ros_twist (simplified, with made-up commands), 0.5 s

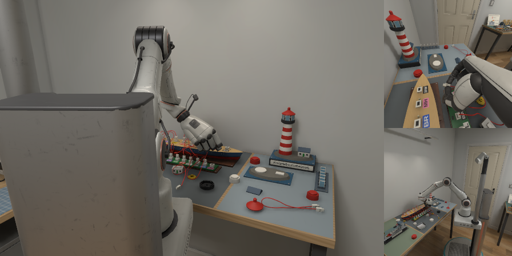R 647 -159 90, 33 -39 -86, -78 -63 -2, 0, tips 24 53 154, 26 80 156, 9 64 88, -15 62 78, -32 60 71. Base. Camera -491 -192 534, 95 11 -29, 11 -99 -2

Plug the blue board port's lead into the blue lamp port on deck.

twist: {linear: {x: 0.035, y: 0.006, z: 0.064}, angular: {x: 0.24, y: 0.30, z: 1.22}}
gripper: {position: 0.000}
thumb: {thumb_x: 0.001, thumb_y: 0.008, thumb_z: -0.005}
index: {index_x: 0.001, index_y: -0.007, index_z: -0.005}
middle: {middle_x: 0.000, middle_y: 0.000, middle_z: 0.000}
ring: {ring_x: 0.000, ring_y: 0.000, ring_z: 0.000}
little: {little_x: 0.001, little_y: -0.002, little_z: 0.002}
cmd_vel: {linear: {x: 0.000, y: 0.000}, angular: {z: 0.000}}
